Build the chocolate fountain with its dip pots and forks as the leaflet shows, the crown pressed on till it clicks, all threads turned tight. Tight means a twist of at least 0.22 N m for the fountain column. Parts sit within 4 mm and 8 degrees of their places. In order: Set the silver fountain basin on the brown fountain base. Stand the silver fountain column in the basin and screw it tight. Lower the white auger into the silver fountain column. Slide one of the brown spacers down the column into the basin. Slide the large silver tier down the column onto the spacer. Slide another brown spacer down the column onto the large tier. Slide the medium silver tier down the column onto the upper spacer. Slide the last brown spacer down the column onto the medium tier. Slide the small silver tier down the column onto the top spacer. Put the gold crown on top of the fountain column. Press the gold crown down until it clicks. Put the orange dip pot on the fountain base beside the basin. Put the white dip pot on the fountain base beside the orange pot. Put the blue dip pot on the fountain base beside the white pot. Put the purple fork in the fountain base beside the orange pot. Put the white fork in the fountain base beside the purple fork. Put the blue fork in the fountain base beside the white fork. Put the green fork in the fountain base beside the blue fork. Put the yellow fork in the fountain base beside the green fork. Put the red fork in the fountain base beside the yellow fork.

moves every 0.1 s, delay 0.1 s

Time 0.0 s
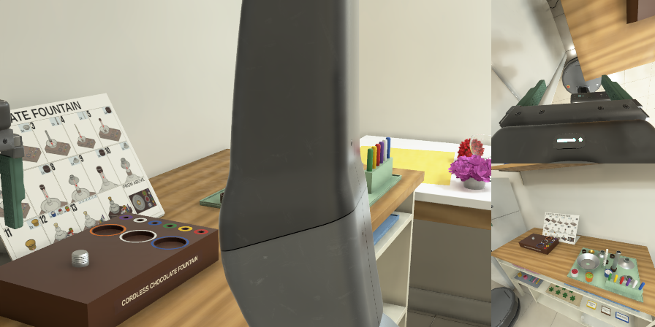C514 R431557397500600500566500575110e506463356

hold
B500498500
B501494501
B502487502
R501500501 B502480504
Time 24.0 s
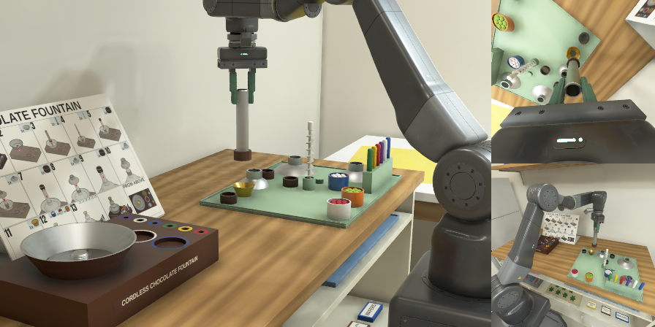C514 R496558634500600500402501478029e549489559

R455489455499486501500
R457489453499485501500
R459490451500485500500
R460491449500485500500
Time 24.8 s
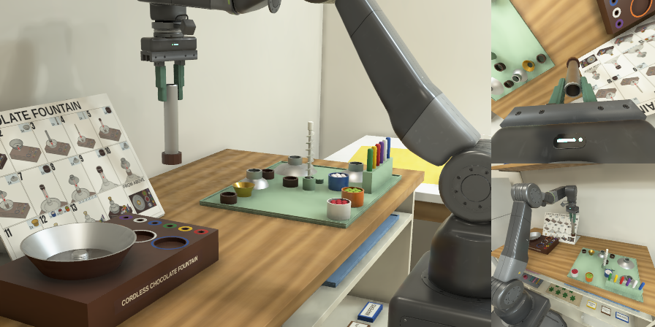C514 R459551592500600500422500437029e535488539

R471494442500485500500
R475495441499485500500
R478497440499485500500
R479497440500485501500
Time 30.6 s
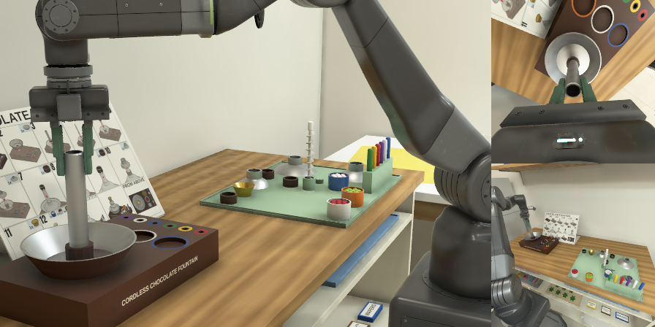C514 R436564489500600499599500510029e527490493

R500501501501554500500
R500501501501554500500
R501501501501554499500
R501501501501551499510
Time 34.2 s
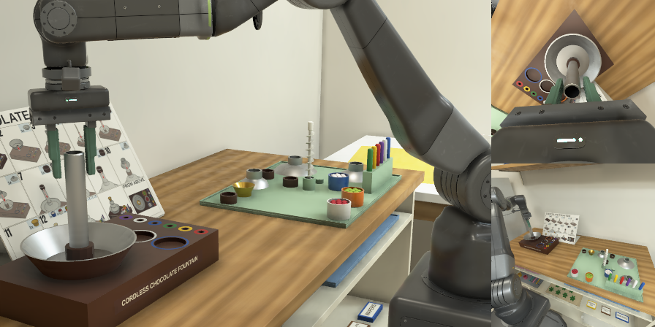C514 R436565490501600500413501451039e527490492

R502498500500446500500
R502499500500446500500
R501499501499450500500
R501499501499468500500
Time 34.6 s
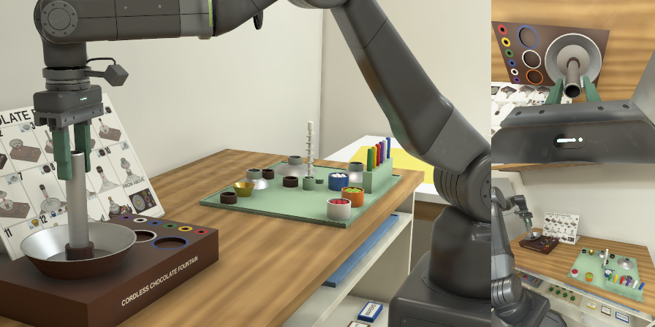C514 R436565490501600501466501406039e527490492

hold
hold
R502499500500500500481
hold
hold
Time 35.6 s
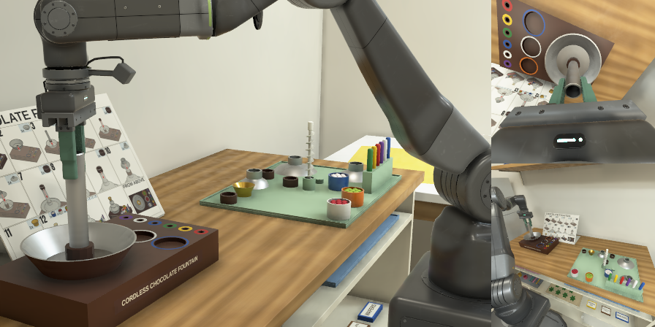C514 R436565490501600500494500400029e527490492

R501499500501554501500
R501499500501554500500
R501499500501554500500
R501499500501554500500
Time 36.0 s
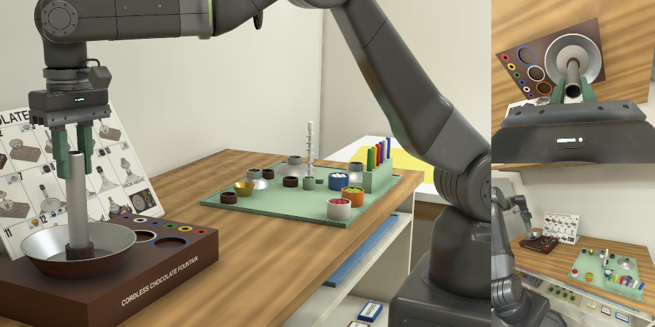C514 R436565490501600500428500431029e527490493

R501499500501554500500
R501499500502555500500
R500499500502555500500
R500499500501554500500
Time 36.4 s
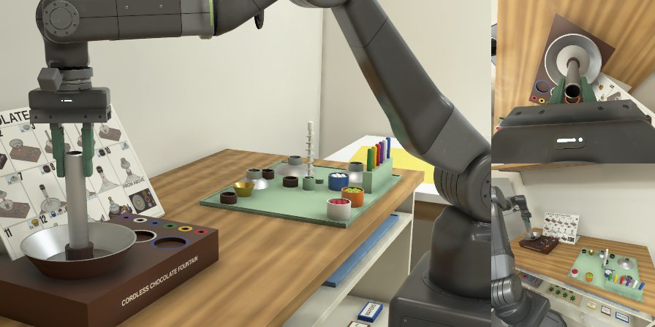C514 R436565490500600500400500506029e527490493

R500499500501554500500
R500499500501554500500
R500499500501554500500
R500499500501555500500
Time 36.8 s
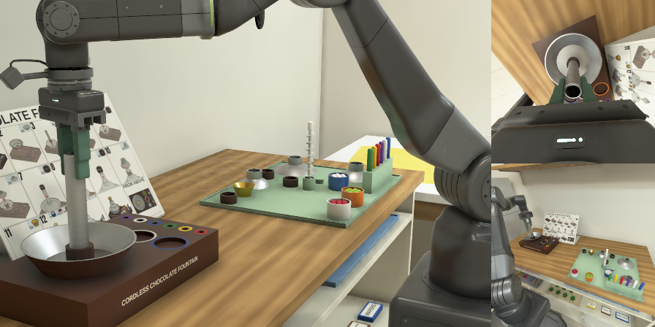C514 R436565490500600500436500577029e527490492

R500499500501555500500
R500499500501554500500
R500499500501554500500
R499499501501554500500
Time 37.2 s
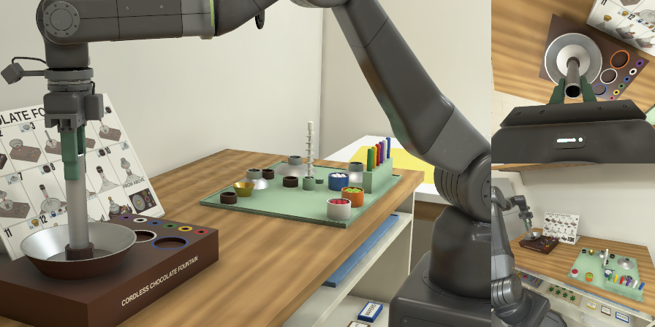C514 R436565490500600500513500599029e527490492

R500499501501554500500
R500499501501555500500
R500499501501555500500
R500499501501554500500
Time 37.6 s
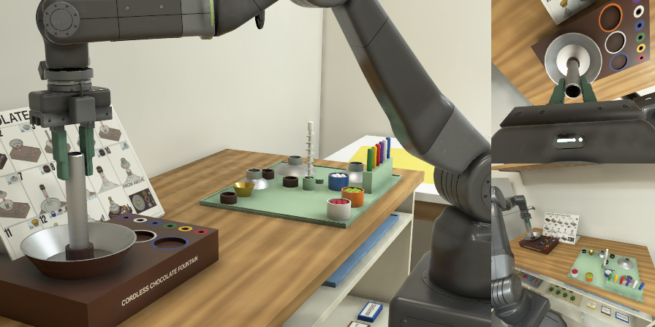C514 R436566489500600500581500558029e527490492

R500499501501554500500
R500499501501554499500
R500499501501554499500
R501499501501555499500
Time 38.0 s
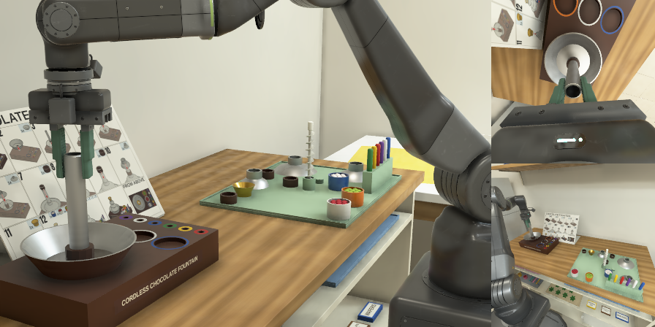C514 R436566489500600500600500490029e527490492

R501499501501555499500
R501499501501550499510
R501499501501531500500
R501499501501511500500
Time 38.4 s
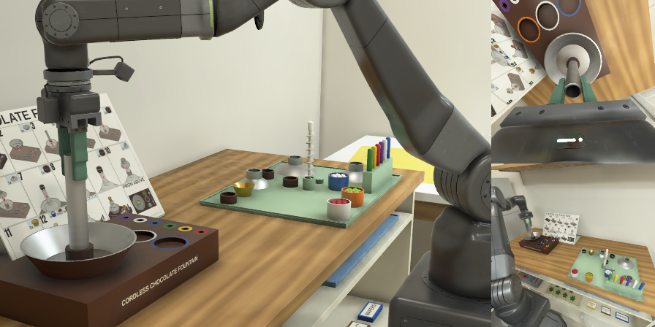C514 R436566490500600500554500416029e527490492

hold
hold
R502498501500500500500
hold
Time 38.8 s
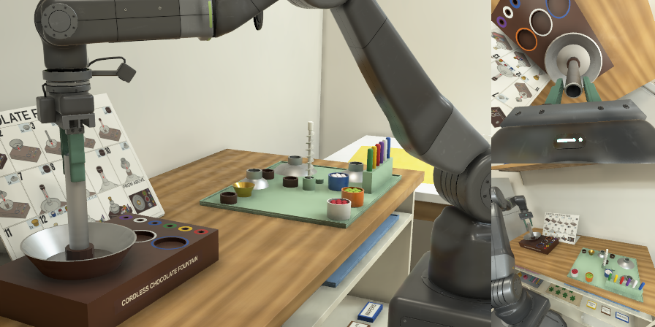C514 R435566490500600500546500411039e527490492

hold
hold
R501499500500477500500
R501499500500454500500
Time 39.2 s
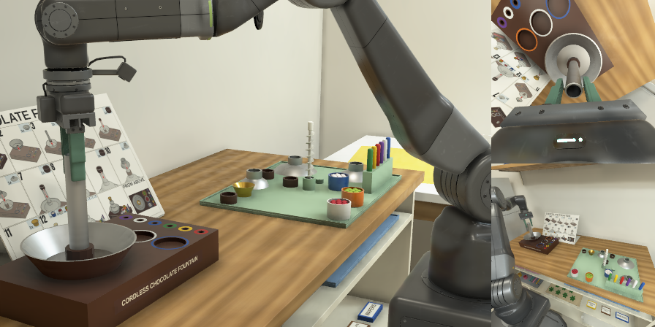C514 R436566490500600500546500411039e527490492

R502499500500447500500
R502499500500446499500
R501499501500446499500
R501500501499446500500
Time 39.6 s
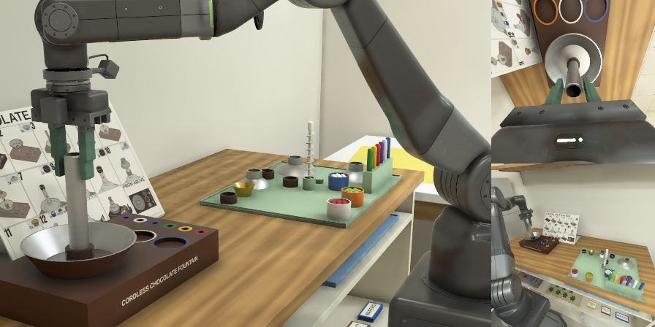C514 R436565490501600501594500466039e527490492

R502499501499446500500
R502498500500446500500
R501499500500446500500
R501499500499446500500
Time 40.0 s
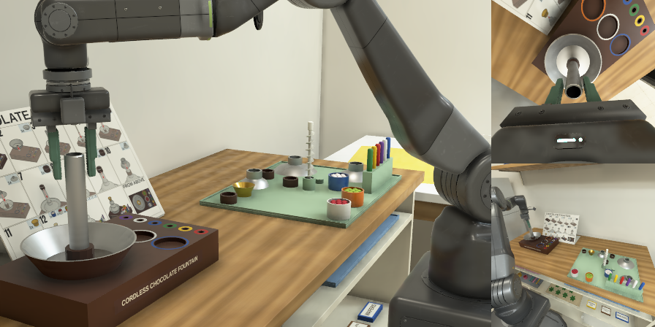C514 R436566490500600501589499545039e527490492

R502499501499446499500
R502499501500445500500
R501499501500445500500
R501499500500446500500
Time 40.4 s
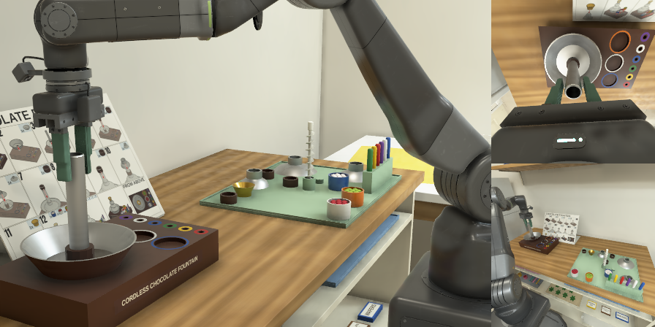C514 R436566490501600500528500596039e527490492

R501499500500446500500
R502499500500446500500
R502499501499446500500
R502499501499446500500
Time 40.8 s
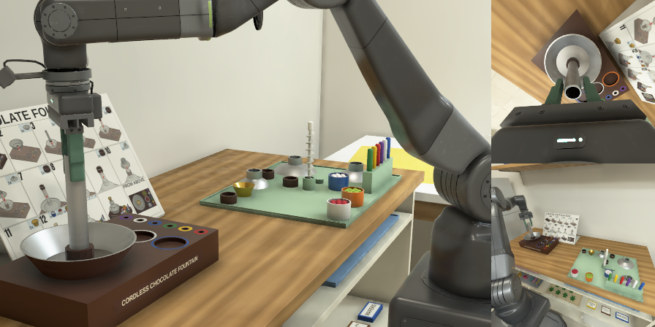C514 R436566490500600501449500586039e527490492

R501499501500446500500
R501499500500446500500
R501499500500446500500
R502499500500446500500
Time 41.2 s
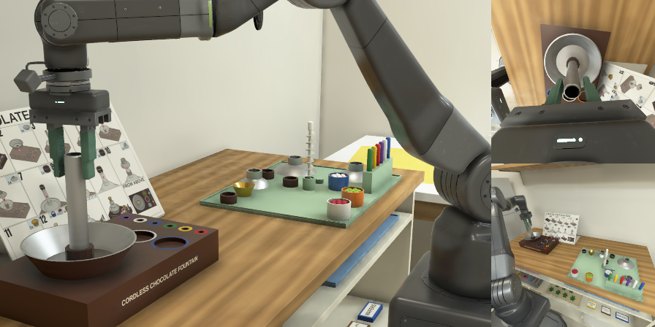C514 R436566490501600500402500521039e527490492

R502499500500446500500
R501499501500446500500
R501499501499446500500
R501499501499446500500
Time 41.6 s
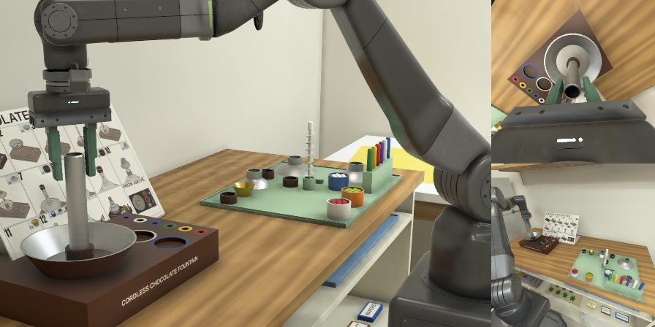C514 R436566490500600501418501443039e527490492

R502498501500445500500
R502498500500449500500
R502499500500469500500
R501500500500489500500
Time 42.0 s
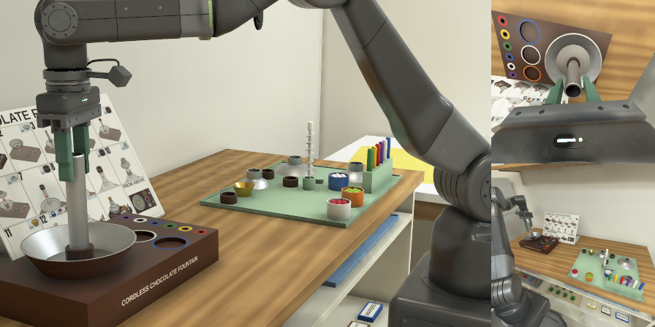C514 R436566490501600501476501403039e527490492

hold
R501499501500500500481
hold
hold
hold
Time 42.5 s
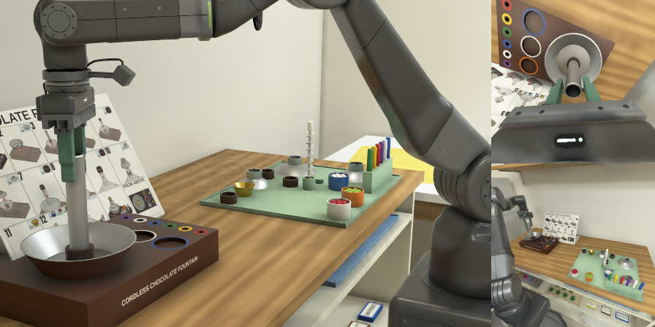C514 R436566490501600501494501400039e527491492

hold
hold
hold
hold
R502499500500523500500
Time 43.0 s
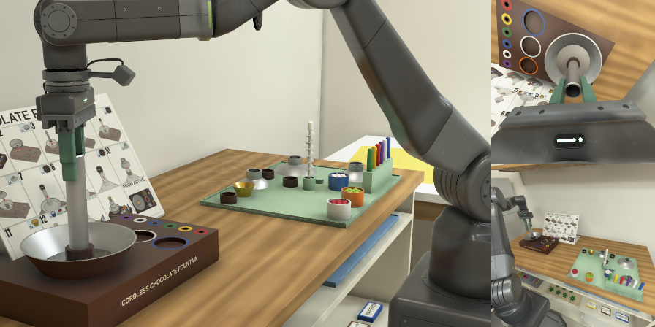C514 R435566490501600501494501400029e527491492

R502499500500546500500
R502499500500554501500
R501499500501554501500
R501499500501554500500
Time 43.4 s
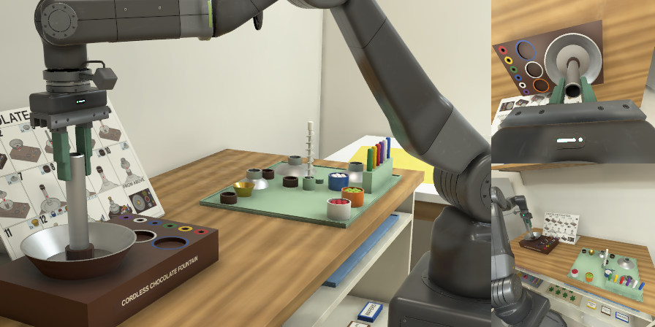C514 R436566490501600500435500424029e527490492

R501499500501554500500
R501499500501554500500
R501499500501554500500
R501499499501554500500
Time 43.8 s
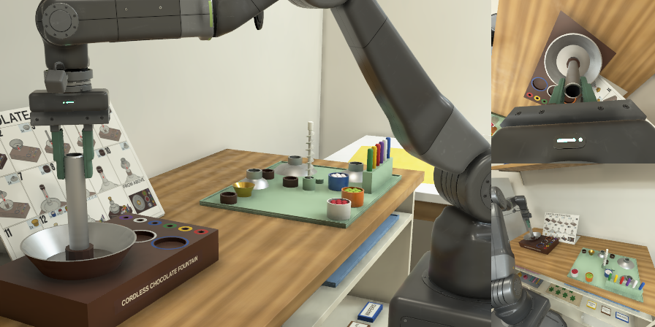C514 R436566490501600500401500485029e527490493

R500499499501554500500
R500499499501554500500
R500499499501555500500
R500499500501555500500
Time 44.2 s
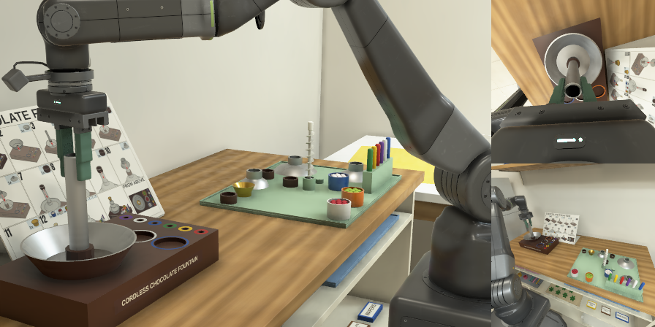C514 R436566490500600500428500570029e527490493

R499499500501554500500
R499499500501554500500
R499499500501554500500
R499499500501554500500
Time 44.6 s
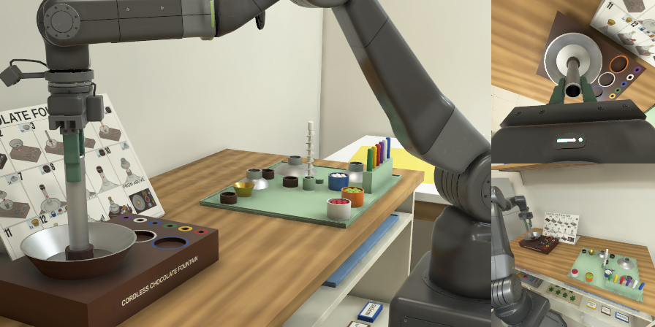C514 R436566490500600500503500600029e527490492

R499499501501554500500
R499499501501554500500
R499499501501554500500
R499499501501555500500
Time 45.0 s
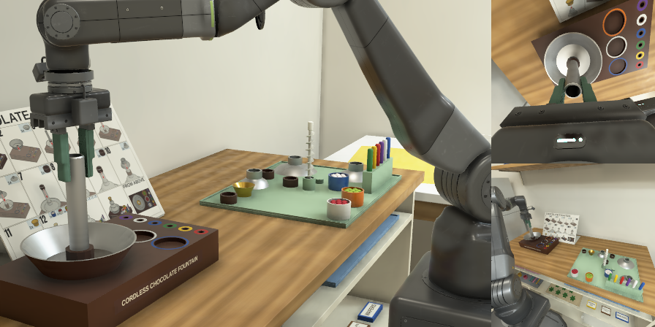C514 R436566489500600500567500574029e527490492

R499499502501555500500
R500499502501554500500
R500499502501554499500
R500499502501554499500
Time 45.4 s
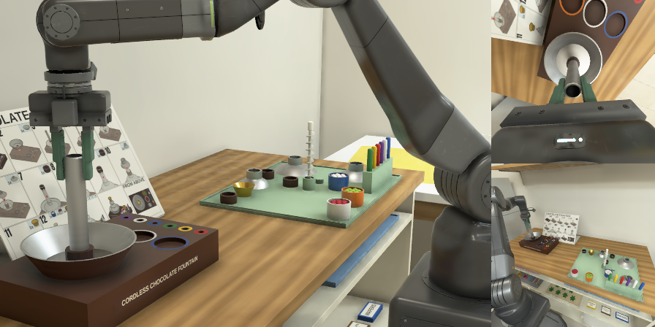C514 R436566489500600499600500501029e527490492

R501499502501554499500
R501499502501554499500
R501499502501551499510
R501499502501532499500
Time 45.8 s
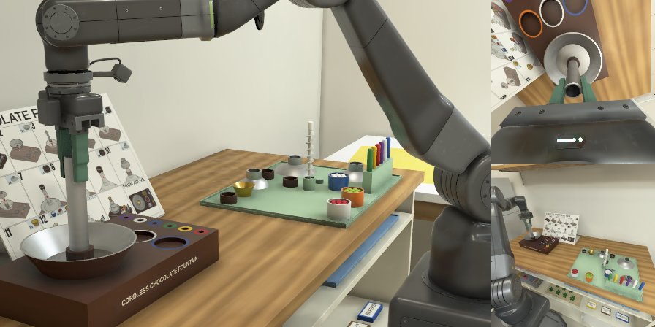C514 R436566489500600500562500421029e527490492

hold
hold
hold
R502499500500500500500
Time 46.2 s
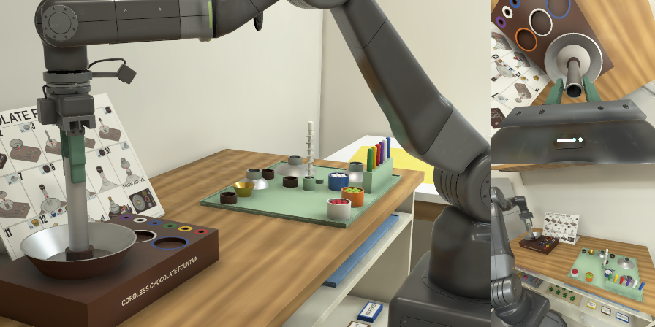C514 R435566490500600500546500411039e527490492

hold
hold
hold
R501499500500479500500
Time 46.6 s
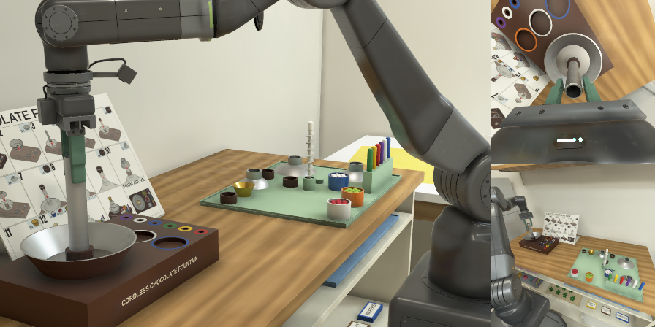C514 R436566490500600500546500411039e527490492

R501499500500457500500
R501499501500450500500
R501499501500450500500
R502499501500449500500
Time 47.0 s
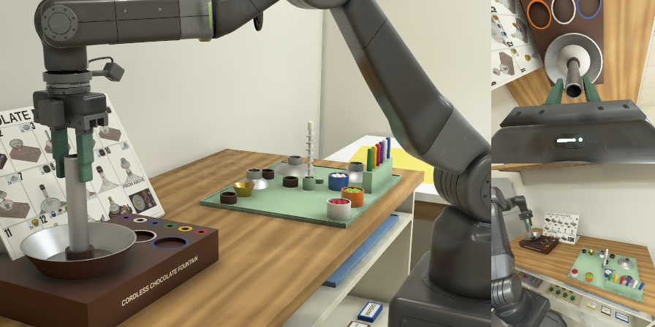C514 R435566490500600501588500452039e527490492

R502499500499449500500
R501498500499449499500
R501498501500449500500
R501499501500449500500
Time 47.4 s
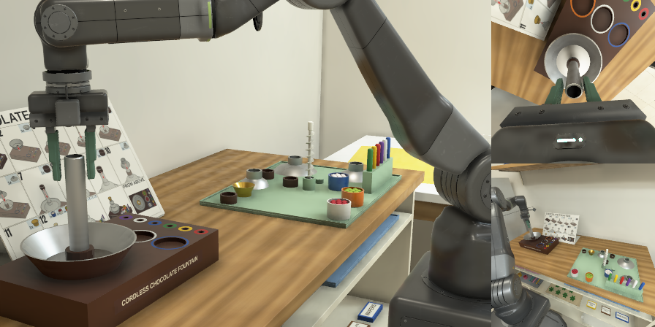C514 R435566490501600500596499527039e526491492

R502499500500450500500
R502499500500450500500
R502499500500449500500
R501499501499449499500
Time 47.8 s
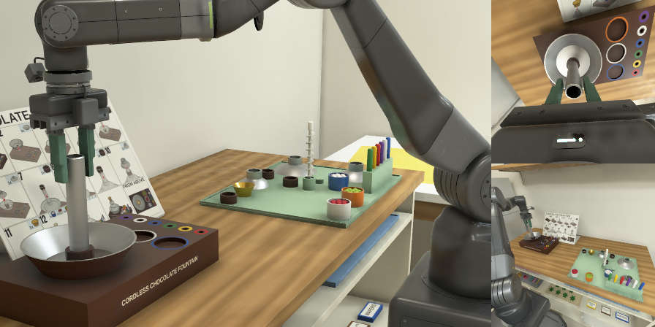C514 R436566490500600501559499581039e527490492

R501499501499449499500
R501499501500450500500
R502499500500450500500
R502499500500449500500
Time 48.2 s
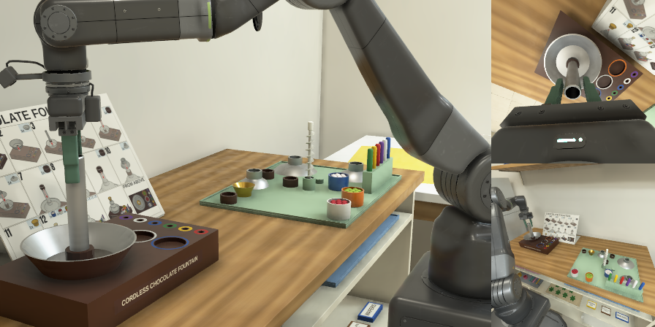C514 R436566490501600500476500597039e526491492

R501499500499452500500
R501499500500471500500
R502499501500490500500
hold
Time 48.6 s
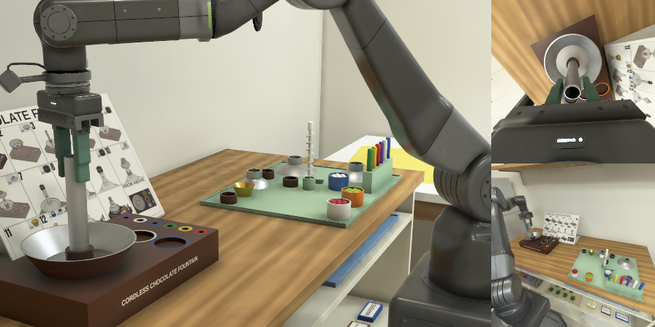C514 R435566490501600500430500571039e526491492

R501499501500500500481
hold
hold
hold
hold
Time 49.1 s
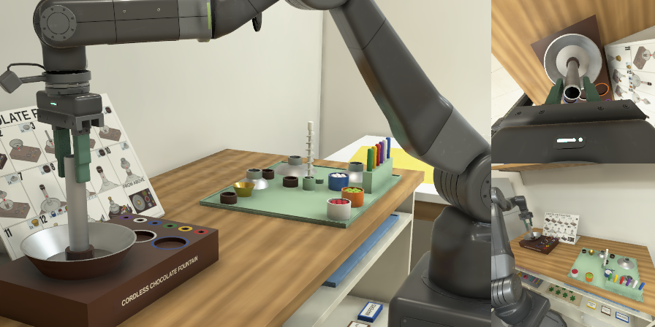C514 R435566490501600500429500570039e526491492

hold
hold
hold
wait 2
R501499501500519501500
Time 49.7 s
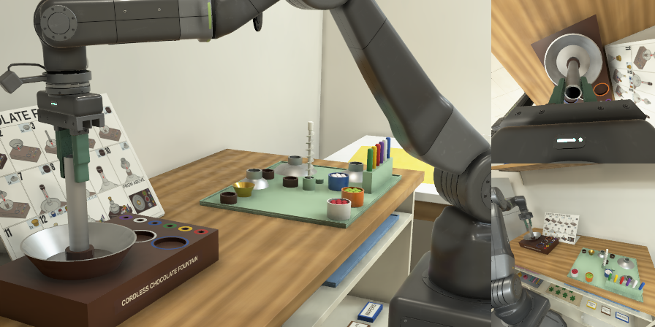C514 R436566490501600500429500570029e526491492

R501499501500538501500
R501499501500545501500
R501499501501545501500
R501499501501545501500
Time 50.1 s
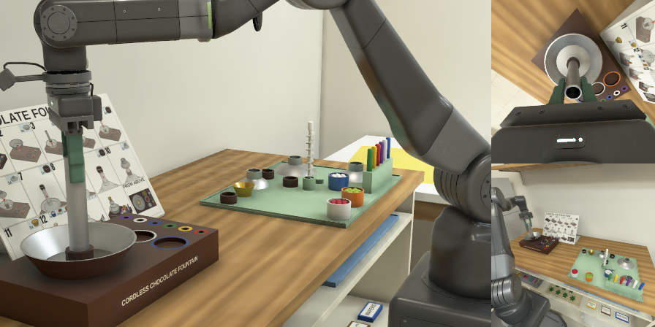C514 R436566490501600500458500591029e526491492

R501499501501545501500
R501499501501545501500
R501499501501544500500
R501499500501540500500
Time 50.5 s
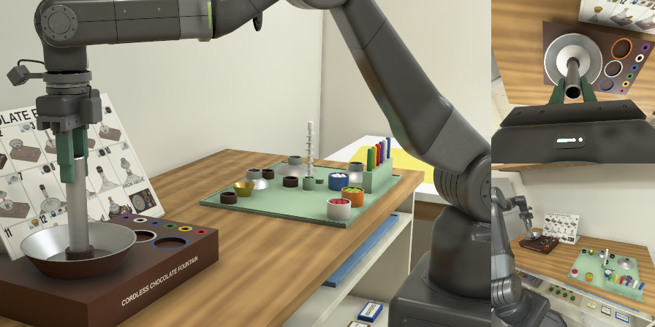C514 R436567490501600500533500594029e526491493

R501499500501537500500
R501499500501535500500
R501499500502534500500
R501499500502534500500
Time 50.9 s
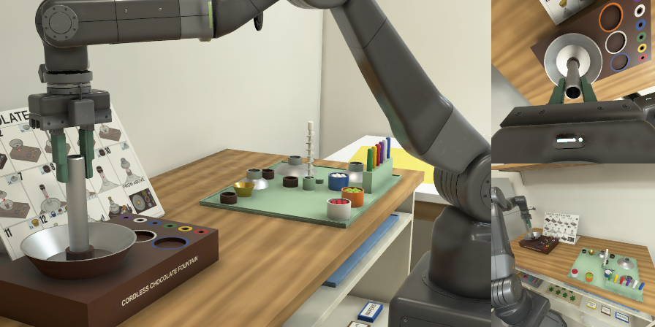C514 R436567490500600499579500561029e527490493

R501499500501535500500
R501499499501536499500
R501499499501533500500
R500499499500525500500
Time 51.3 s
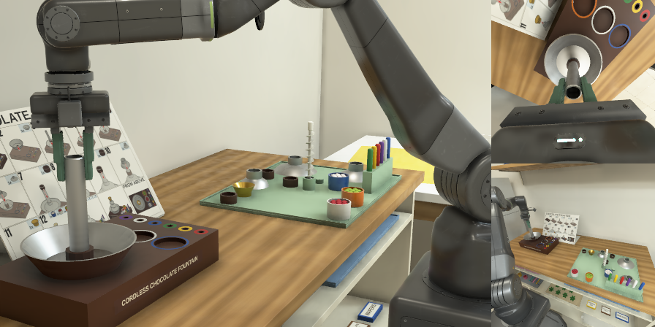C514 R436567490500600500599500514029e527490492

R501499500500496500500
hold
hold
hold
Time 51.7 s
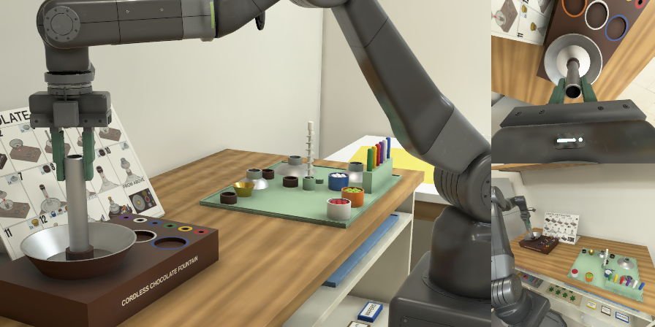C514 R436567490500600501600500505030e527490492

R501499501499499500500
hold
R501499501499503500500
R501499501499506500500
R501499501500506500500
hold
